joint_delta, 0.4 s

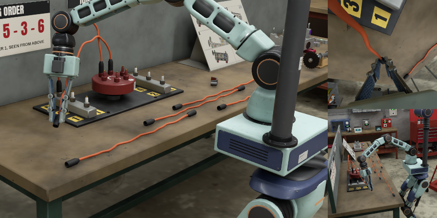R joints -13 55 22 65 3 65 80, 553 342 60, -19 28 -94, -82 -57 -1, 17. Torso joints 352. Base. Camera -655 1306 659, 60 -72 -35, -76 -65 5

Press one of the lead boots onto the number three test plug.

R418443416494394527569483
